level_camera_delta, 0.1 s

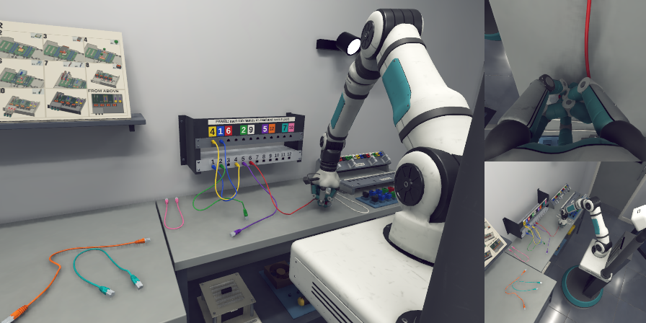R 315 427 898, -4 100 2, 44 0 90, 13, tips 0 9 128, -14 9 111, 7 13 140, -10 16 142, 21 8 86. Base. Camera 1308, 0 27 96, 100 -2 0

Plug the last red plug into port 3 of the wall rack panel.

R500500500500500500499t500489508i496497497m508508506r496505499l499498508 B500500500
